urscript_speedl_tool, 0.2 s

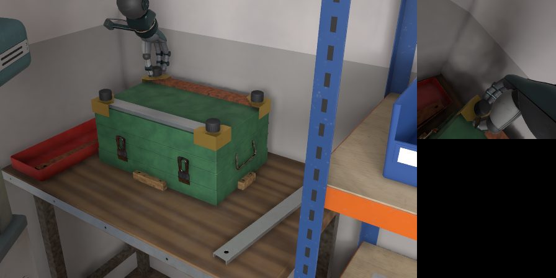R -156 429 1275, 0 100 0, 41 0 91, 43, tips 15 18 124, 21 75 125, 4 76 125. Base. Camera 634, 0 46 89, 100 1 0

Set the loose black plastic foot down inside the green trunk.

speedl(in_tool([0.010, -0.003, 0.000, 0.00, 0.00, 0.00]), a=5)
rq_move(164)
set_thumb([0.001, 0.025, 0.000])
set_index([0.000, -0.018, 0.000])
set_middle([0.000, -0.025, 0.000])
set_base([0.000, 0.000, 0.00])
